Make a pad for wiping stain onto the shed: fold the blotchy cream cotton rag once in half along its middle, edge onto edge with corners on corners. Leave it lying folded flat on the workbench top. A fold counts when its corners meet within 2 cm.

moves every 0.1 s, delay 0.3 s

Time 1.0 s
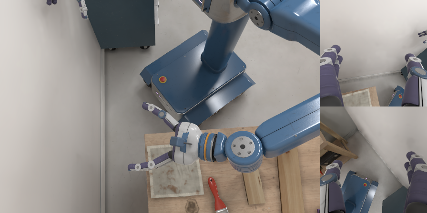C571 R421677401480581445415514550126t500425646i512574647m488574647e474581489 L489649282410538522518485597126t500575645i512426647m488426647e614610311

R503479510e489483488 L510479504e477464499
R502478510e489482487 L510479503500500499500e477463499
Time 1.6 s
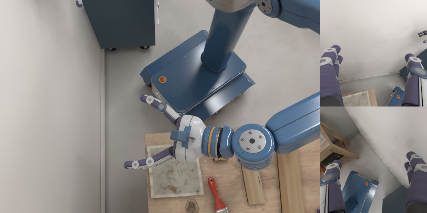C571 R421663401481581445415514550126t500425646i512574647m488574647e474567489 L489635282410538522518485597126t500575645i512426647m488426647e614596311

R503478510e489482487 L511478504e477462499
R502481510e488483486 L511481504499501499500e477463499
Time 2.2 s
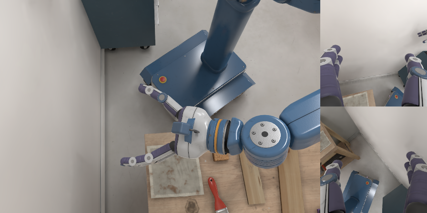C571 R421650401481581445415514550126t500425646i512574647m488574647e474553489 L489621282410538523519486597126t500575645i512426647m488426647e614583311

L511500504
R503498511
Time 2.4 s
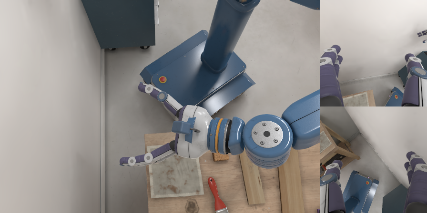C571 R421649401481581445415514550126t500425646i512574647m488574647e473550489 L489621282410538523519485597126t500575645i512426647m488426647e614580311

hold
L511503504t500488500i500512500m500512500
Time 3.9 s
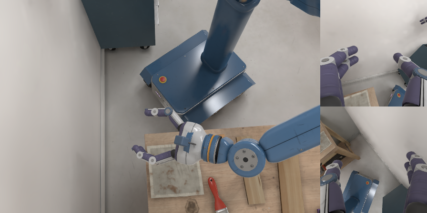C571 R421649401481581445415514550126t500425646i512574647m488574647e473551489 L491650284410534529525485596069t500549646i512462647m488462647e610591305

L512532505496496498500i500501500m500501500
L511534504495495498500t500493499i500508499m500508499
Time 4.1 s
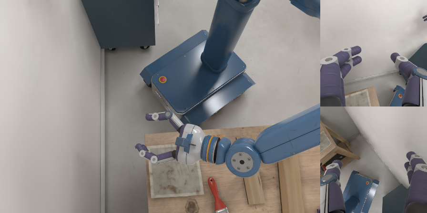C571 R421649401481581445415514550126t500425646i512574647m488574647e473551489 L492657285410533527524486596058t500543646i512468647m488468647e608592303

L510535503494495497500t500495500i500502500m500502500
L509536503494495496500t500492498i500506499m500506499
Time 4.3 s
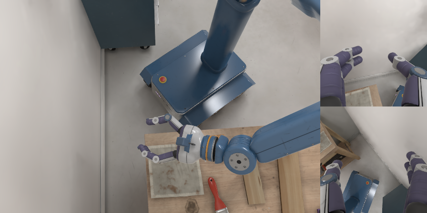C571 R421649401481581445415514550126t500425646i512574647m488574647e473551489 L493668285409534523521490597048t500535646i512470647m488470647e605595302

L507538503493495495500t500498500i500498500m500498500
L506540503492495494500
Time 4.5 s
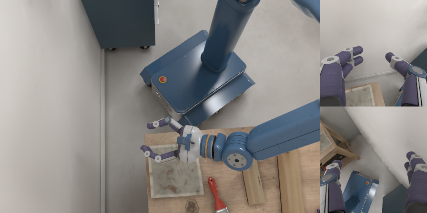C571 R421649401481581445415514550126t500425646i512574647m488574647e473551489 L493674286409536520518492598044t500532646i512471647m488471647e603595301

L505542504492495493500
L505544504491495492500
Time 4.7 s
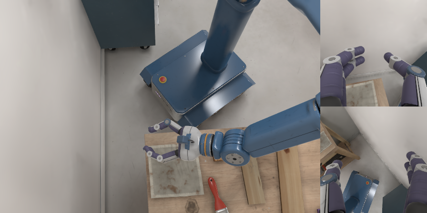C571 R421649401481581445415514550126t500425646i512574647m488574647e473551489 L494683286409539515514496599037t500529645i512474646m488474646e597596300

L505544503491495492500
L505541502492496492500
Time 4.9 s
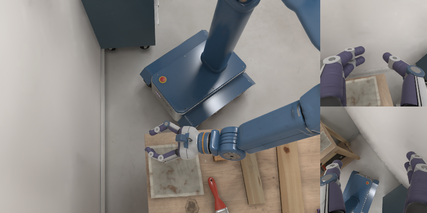C571 R421649401481581445415514550126t500425646i512574647m488574647e473551489 L495694287411544508510502599038t500528645i512473646m488473646e585597298

L504537502492497492500
L504529502494498493500
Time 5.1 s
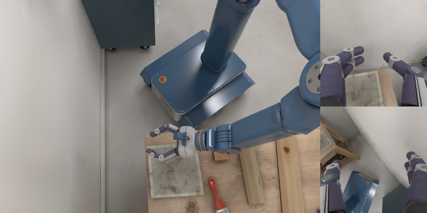C571 R421649401480581445415514550126t500425646i512574647m488574647e473551489 L495702288412548504508507599039t500529645i512472646m488472646e580599298

L504521502495498494500
L503513502497499496500
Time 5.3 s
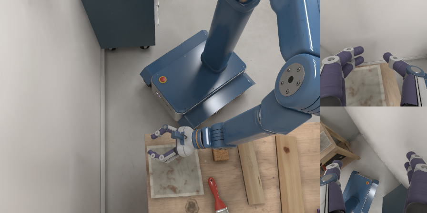C571 R421649401481581445415514550126t500425646i512574647m488574647e473551489 L495712288415553498506513599039t500529645i512472646m488472646e570603298

L503506501
L503501500499499499500
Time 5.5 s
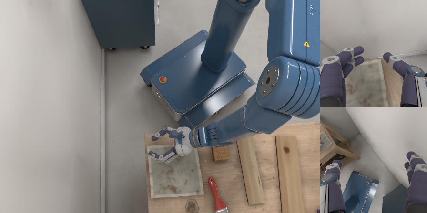C571 R421649401481581445415514550126t500425646i512574647m488574647e473551489 L496719288418557495506517598039t500529645i512472646m488472646e563606299

hold
hold
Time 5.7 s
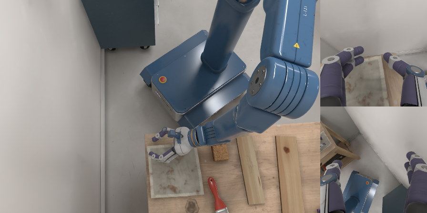C571 R421649401481581445415514550126t500425646i512574647m488574647e473551489 L496723289420559493505519598039t500529645i512472646m488472646e560608299

hold
hold
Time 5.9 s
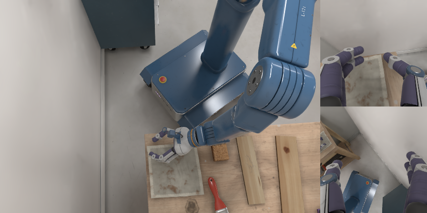C571 R421649401481581445415514550126t500425646i512574647m488574647e473551489 L496723289420560492505520598039t500529645i512472646m488472646e559608300

L504498501
hold
L504498501
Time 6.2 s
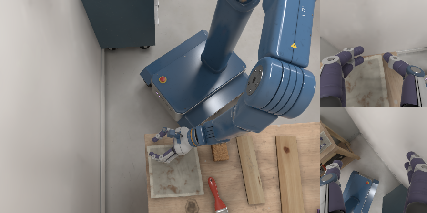C571 R421649401481581445415514550126t500425646i512574647m488574647e473551489 L496723289420560492505520598039t500529645i512472646m488472646e559608300

hold
hold
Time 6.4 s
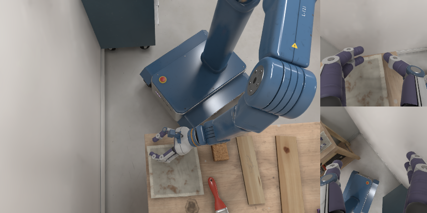C571 R421649401481581445415514550126t500425646i512574647m488574647e473551489 L496723289420560492505520598039t500529645i512472646m488472646e560608299

L497509500
L492519499500500499500
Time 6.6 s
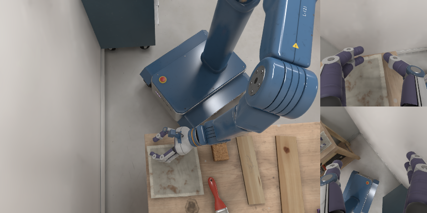C571 R421649401481581445415514550126t500425646i512574647m488574647e473551489 L497723289420560492505520598039t500529645i512472646m488472646e560607299

L492523500
L495521501
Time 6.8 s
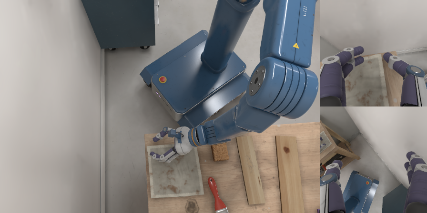C571 R421649401481581445415514550126t500425646i512574647m488574647e473551489 L496723288420560492505520598039t500529645i512472646m488472646e560607299

L499517501
L502512501
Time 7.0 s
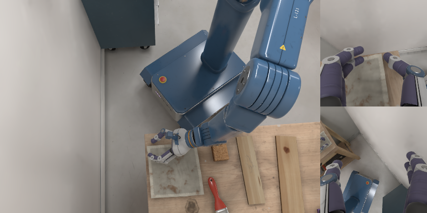C571 R422649401481581445415514550126t500425646i512574647m488574647e473551489 L494728288421560492505520598039t500529645i512472646m488472646e555611301

L502508501
L502505501
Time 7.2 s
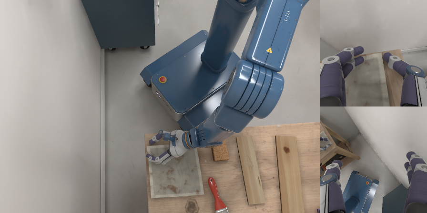C571 R421649401481581445415514550126t500425646i512574647m488574647e473551489 L493733288421561492505520598039t500529645i512472646m488472646e550616302

hold
L502504500500500499500t500502501
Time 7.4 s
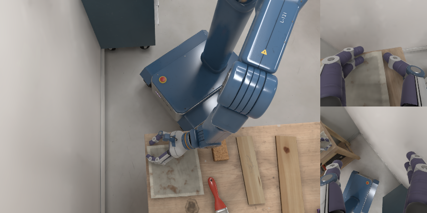C571 R422649401481581445415514550126t500425646i512574647m488574647e473551489 L493736288421560492505520598039t500528645i512472646m488472646e549619303

Lt500503501
hold
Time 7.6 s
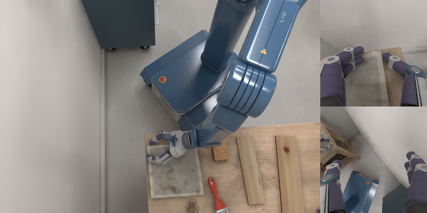C571 R422649402480581445415514550126t500425646i512574647m488574647e473550489 L493736289420560492505519598038t500527645i512472646m488472646e548620304

Lt500498501i500505500m500505500
L502501499498500499500t500497501
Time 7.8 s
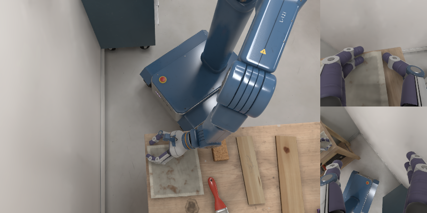C571 R422649402481581445415514550126t500425646i512574647m488574647e473551489 L493736289420560493505519598038t500527645i512472646m488472646e548620304

L502499498497501499500t500497501
L502499496497502499500t500496500i500504500m500505500
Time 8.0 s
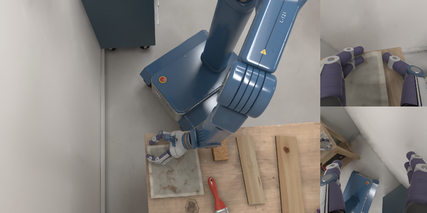C571 R422649402481581445415514550126t500425646i512574647m488574647e473551489 L493736289420560493505519598038t500527645i512472646m488472646e548620303

L503499496497502499500t500495500i500504500m500505500
L503499497496502499500t500495500i500504500
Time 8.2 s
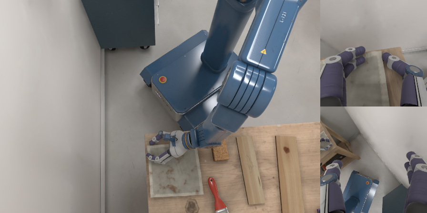C571 R422649402481581445415514550126t500425646i512574647m488574647e473551489 L493736288420560492505520598033t500526645i512476646m488475646e548620303

L503499498496502499500t500495500i500504500m500505500
L503499498496502500500t500495500i500504500m500505500
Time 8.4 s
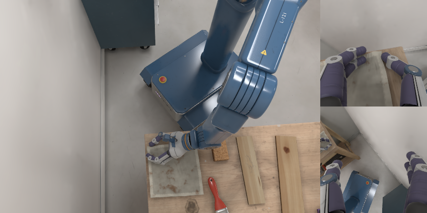C571 R421649401481581445415514550126t500425646i512574647m488574647e473551489 L493736288421560493507521597029t500524645i512478646m488478646e549619303

L502498498496502500500t500495500i500504500m500505500
L502498498496503499500t500495500i500504500m500505500
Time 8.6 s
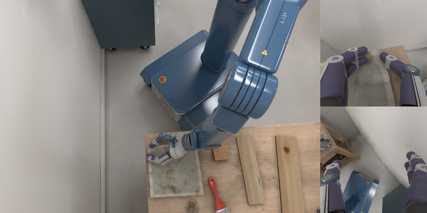C571 R421649401481581445415514550126t500425646i512574647m488574647e473551489 L493736287421561492509524597023t500520645i512480646m488480646e549619303

L503499498495504499500t500495500i500504500m500505500
L503499498494504499500t500495500i500504500m500505500
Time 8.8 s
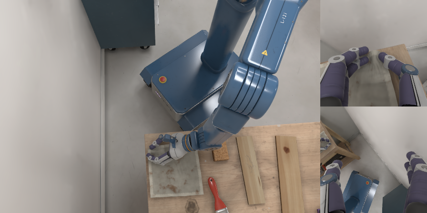C571 R421649401481581445415514550126t500425646i512574647m488574647e473551489 L493736286421560492511527596016t500517645i512483646m488484646e549619303

L502499499494505499500t500495500i500504500m500505500
L502498499493506499500t500495500i500504500m500505500
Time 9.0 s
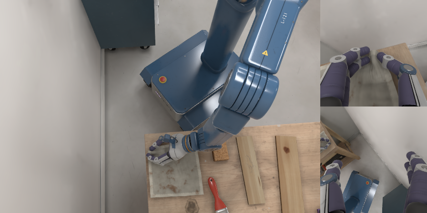C571 R421649401481581445415514550126t500425646i512574647m488574647e473551489 L493736286421561492513529595012t500515645i512485646m488486647e549619303

L502499499493506499500t500495500i500505500m500505500
L502498499494504500500t500495500i500505500m500505500
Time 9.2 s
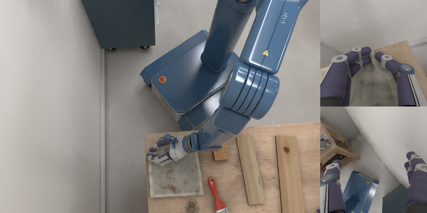C571 R421649401481581445415514550126t500425646i512574647m488574647e473551489 L493736285421561492516534593006t500512646i512487646m488489647e550619303

L502498499497502500500t500494499i500505500m500506499
L502497499500500500500t500493499i500505500m500508499
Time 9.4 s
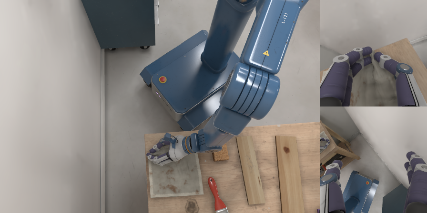C571 R421649401481581445415514550126t500425646i512574647m488574647e473551489 L493735285421561492521538590002t500509646i512489646m488491647e550619303

L502494499502498500500t500498499i500506500m500504499
L502489497504495501500i500506499
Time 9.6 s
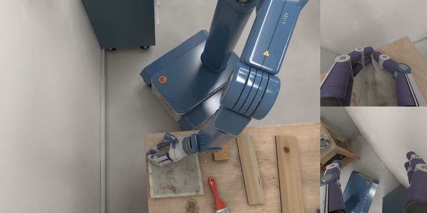C571 R421649401481581445415514550126t500425646i512574647m488574647e473551489 L493735284421560492523542588000t500508647i512492647m488491648e550619303

L502484493506492501500t500493497i500503498m500507497
L503479486508490502500t500487495i500506497m500510496
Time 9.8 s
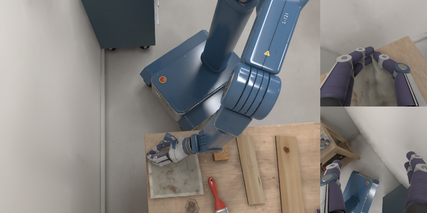C571 R421649401481581445415514550126t500425646i512574647m488574647e473551489 L493734284421561492522541589000t500508647i512493648m488491649e551618302

L504478481509489502500t500483492i500509495m500514494
L504482480508490502500t500482491i500511494m500515493
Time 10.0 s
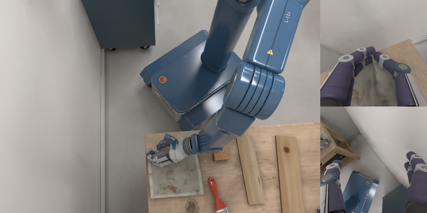C571 R421649401481581445415514550126t500425646i512574647m488574647e473551489 L493732283421560490518538591000t500510647i512495648m488492648e551617302

L503489484505493501500i500511495
L503494491502496501500t500483492
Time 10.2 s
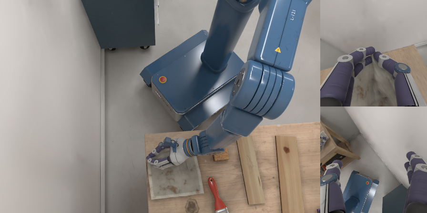C571 R421649401481581445415514550126t500425646i512574647m488574647e473551489 L493728279421560488510532594000t500508647i512494647m488492648e554614301

hold
L502499501
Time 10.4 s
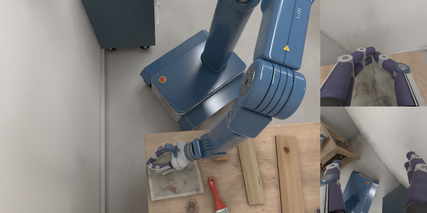C571 R422649401481581445415514550126t500425646i512574647m488574647e473551489 L494725275421560486503527596000t500507647i512495646m488492648e557611300

hold
hold
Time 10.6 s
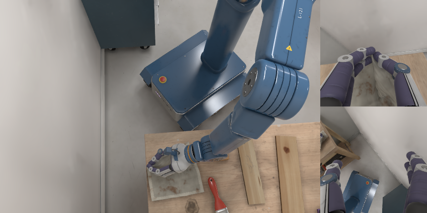C571 R421649401481581445415514550126t500425646i512574647m488574647e473551489 L494724273421559485501526597000t500507647i512495647m488492648e558610300

hold
hold
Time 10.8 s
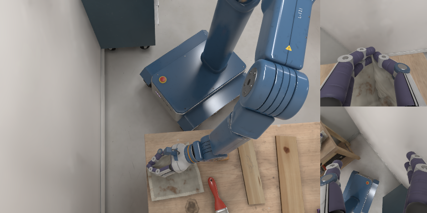C571 R421649401481581445415514550126t500425646i512574647m488574647e473551489 L493724273421559485501526597000t500507647i512495647m488492648e558610300

hold
L502499502
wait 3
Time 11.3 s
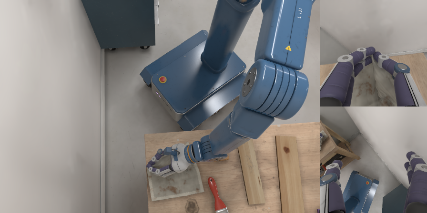C571 R421649401481581445415514550126t500425646i512574647m488574647e473551489 L493724273421559485501526597000t500507647i512495647m488492648e558610300

L503498494502497500500
L503497486504495501500
L503498476507492502500
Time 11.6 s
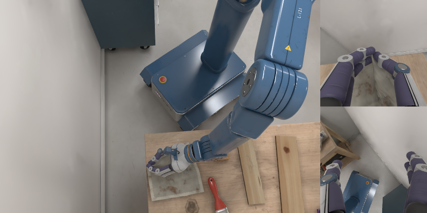C571 R421649401481581445415514550126t500425646i512574647m488574647e473551489 L493724273421559485501526597000t500507647i512495647m488492648e558610300

L504502469509489503500
L504508469510487503500
